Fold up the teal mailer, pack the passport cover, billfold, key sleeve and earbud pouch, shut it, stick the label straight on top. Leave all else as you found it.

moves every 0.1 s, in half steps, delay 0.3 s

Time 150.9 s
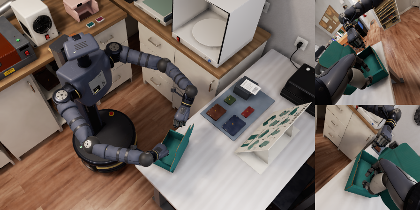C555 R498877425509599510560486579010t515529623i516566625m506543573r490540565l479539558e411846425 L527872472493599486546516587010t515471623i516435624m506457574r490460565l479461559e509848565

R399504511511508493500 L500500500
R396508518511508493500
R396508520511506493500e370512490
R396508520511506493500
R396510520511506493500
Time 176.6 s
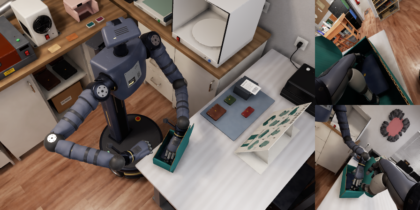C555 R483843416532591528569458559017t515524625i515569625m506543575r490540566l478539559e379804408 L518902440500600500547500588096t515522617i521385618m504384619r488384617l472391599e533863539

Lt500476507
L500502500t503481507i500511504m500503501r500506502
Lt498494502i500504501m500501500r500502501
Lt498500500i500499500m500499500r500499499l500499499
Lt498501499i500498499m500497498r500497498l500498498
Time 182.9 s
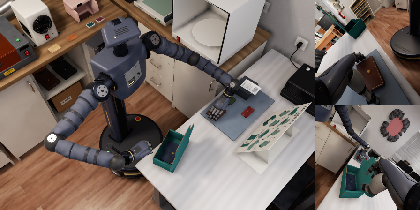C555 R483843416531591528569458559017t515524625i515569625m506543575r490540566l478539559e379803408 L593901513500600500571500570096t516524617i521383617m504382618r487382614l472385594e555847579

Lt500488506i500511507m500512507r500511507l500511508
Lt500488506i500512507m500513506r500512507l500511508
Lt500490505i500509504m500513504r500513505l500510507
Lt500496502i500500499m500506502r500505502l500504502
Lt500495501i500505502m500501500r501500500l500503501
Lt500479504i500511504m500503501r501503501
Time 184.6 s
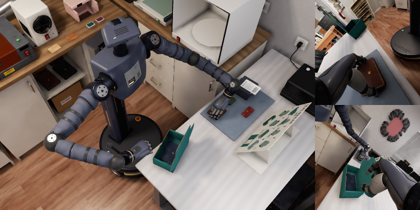C555 R483843416532591528569458559017t515524625i515569625m506543575r490540566l478539559e379803408 L593900513500600499571500570096t516511623i521394624m504395625r487395622l473402606e555847579

L484414480500488500500m501503500
L468420477500488500500t499486502i499510503
L448438477500488500500
L424466479500488500500
L406486479500488500500t499488502
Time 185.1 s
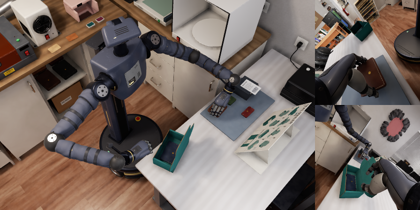C555 R483843416531591528569458559017t515524625i515569625m506543575r490540566l478539559e379803408 L592887510500600500565500576096t516511623i521393624m504394625r487394622l473402606e556845582

L395496480500490502500
L395498480500490502500
L396500478498488500500
L398500474498488500500
L405500465500490502500
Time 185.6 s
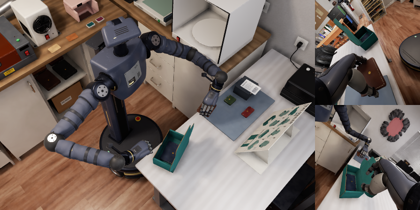C555 R483843416531591528569458559017t515524625i515569625m506543575r490540566l478539559e379803408 L570878504500600501556499583096t516511623i521393624m504394625r487394622l473402605e552848590

L416502452500492502500
L430502433
L441504420500498500500
L450506411
L455506403
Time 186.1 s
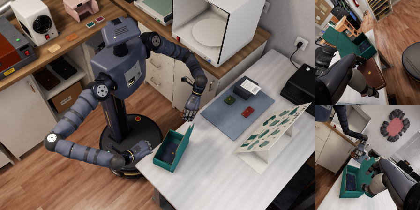C555 R483842417531591528569458559017t515524625i515569625m506543575r490540566l478539559e379803408 L543878495500600500548500588096t516511623i521394624m504394625r487394622l472402605e547855588

L457506402
L459506402
L459506402
L457506402
L457506402
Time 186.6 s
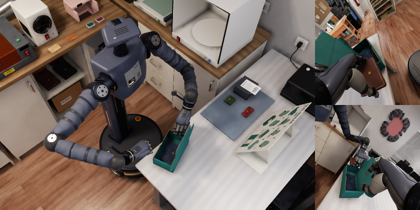C555 R483843416531591528569458559017t515524625i515569625m506543575r490540566l478539559e379803408 L529880470500600501547499588096t516511623i521394624m504394625r487394622l472401605e545860563

L460506408
L477504444
hold
L502500500
hold
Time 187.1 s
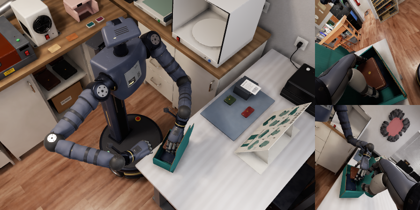C555 R483843416531591528569458559017t515524625i515569625m506543575r490540566l478539559e379803408 L518882443500600501547499588096t516511623i521394624m504394625r487394622l472401605e538858537

L502504500
L504528498
L506556499
L504568500
L502566500
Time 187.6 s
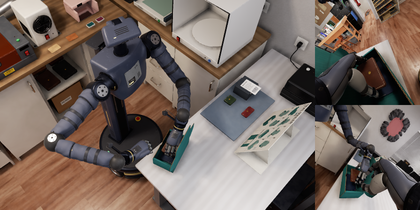C555 R483843416531591528569458559017t515524625i515569625m506543575r490540566l478539559e379803408 L517882441500600500547500588096t516511623i521394624m504394625r487394622l472401605e537858535

L500552500
L500532500
L500514500
Lt499488502i500509503m500504501r501503501l500499499
hold
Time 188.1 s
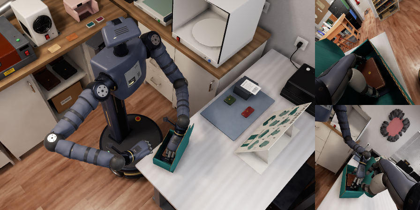C555 R483843416531591528569458559017t515524625i515569625m506543575r490540566l478539559e379803408 L518898440500600500547499588096t516511623i521394624m504394625r487394622l472401605e534862538

hold
L500504502t499491502i500507503m500503501r500502501
Lt500497501i500502501m500501500r500501500l500498499
Lt500501500i500499500m500499500r500499500
Lt500501500i500498499m500498499r500498499l499497498
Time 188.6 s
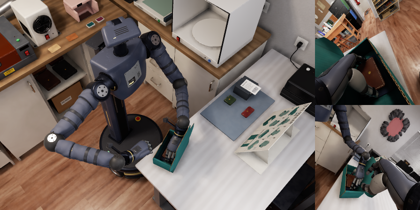C555 R483843416532591528569458559017t515524625i515569625m506543575r490540566l478539559e379803408 L518899440500600500547500588096t515511623i521393624m504394625r488394622l473403606e533862538

Lt500501500i500497498m500496499r500496498l499495498
Lt500502499i500495497m500496498r500496497l499494497
Lt500509494i500489492m500491494r500490493l500488493
Lt500511493i500492494m500490493r500492495
Lt500505496i500497498m500492495r500496498
Lt500499500i500502502m500499500l499495497
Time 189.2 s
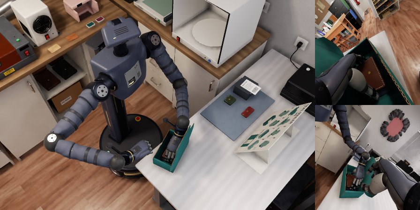C555 R483843416531591528569458559017t515524625i515569625m506543575r490540566l478539559e379803408 L518900440500600500547500588096t515516622i521390622m504391624r487390620l473400605e533862539

Lm500503502l499496497
hold
hold
hold
hold
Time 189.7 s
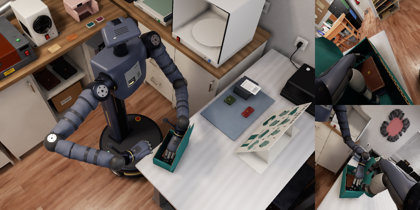C555 R483843416532591528569458559017t515524625i515569625m506543575r490540566l478539559e379803408 L518900440500600500547500588096t515522618i521384618m504383619r487384616l472389598e533862539

hold
L500494500
L500468502
L500438504
L497416514
L494410522
L494442518
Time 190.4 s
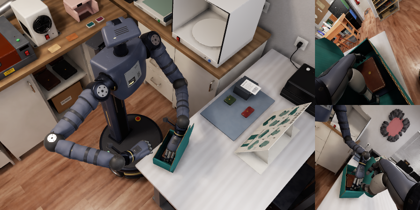C555 R483843416531591528569458559017t515524625i515569625m506543575r490540566l478539559e379803408 L518897440500600500547500588096t515522618i521385619m504385620r487384616l472387596e534862538

hold
L500500500
hold
L503500506500498500500t500497502i500505503m500503503r500504503l500504503
L518496542500490500500t500489506i500513506m500511505r500512505l500510507
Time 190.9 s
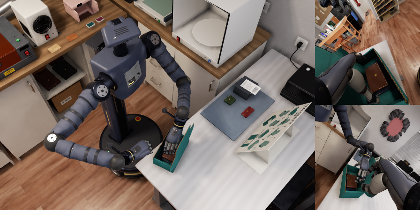C555 R483843416532591528569458559017t515524625i515569625m506543575r490540566l478539559e379803408 L517880444501600500547500588096t515522618i521385619m504385620r487384616l472387596e538858538

L537494578500480500500i500513506m500512505r500512505
L545492595500476502500t500491504i500512504m500512503r500512503l500510506
L545492597500476502500t500488502i500508501m500510501r500511501l501509505
L543494594500476500500i500513500m500513500r500512500l501508504
L544494592502476500500i500512500m500512500r500511500l501506503
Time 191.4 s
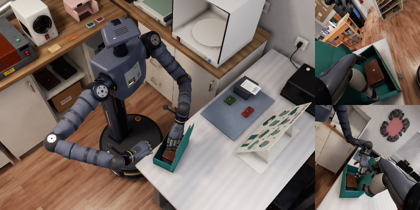C555 R483843416532591528569458559017t515524625i515569625m506543575r490540566l478539559e379803408 L521880452501600500540500592096t515514622i521395624m504393624r487394621l472395602e540860547

L546494591502476500500t500494500i500505500m500511500r500510500l500509503
L550494587502478500500t500489500i500505500m500505500r500505500l500504502
L559494574502478500500t500494500m500504500r500504500l500504501e501488578
L571494557500476500500t500495500l500502500
L583496540500476500500t500497500i500502500r500501500
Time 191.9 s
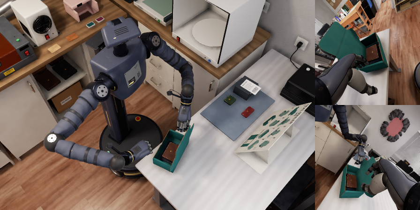C555 R483843416532591528569458559017t515524625i515569625m506543575r490540566l478539559e379803408 L533878478500600500517500599075t515502624i521411625m504411625r488410622l473407608e543862574

L592498529502476500500t500488500i500506500m500504500
L599498519502476500500t500497500i500502500m500501500
L603496514500476500500t500501500i500499500m500499500
L603496512500476498500m500498500
L603496512500476498500t500503500
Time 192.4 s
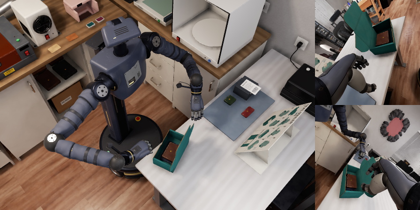C555 R483843416532591528569458559017t515524625i515569625m506543575r490540566l478539559e379803408 L554876493500600500495500600061t515491624i521416625m504415625r488414622l473412609e545857590

L603498512500476498500
L603498512500476498500
L603498514500476500500
L603496514500476500500
L603496512500476498500
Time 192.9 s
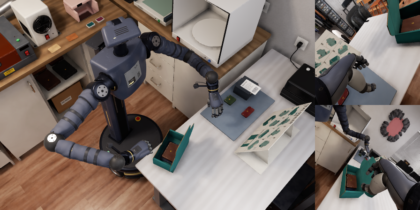C555 R483843416532591528569458559017t515524625i515569625m506543575r490540566l478539559e379803408 L582876497500600500472500596062t515492624i521415625m504415625r488414622l473412609e549852590

L603496512500476498500
L601496512500476498500
L603498512500476498500
L601500512498476498500
L595504515500476498500
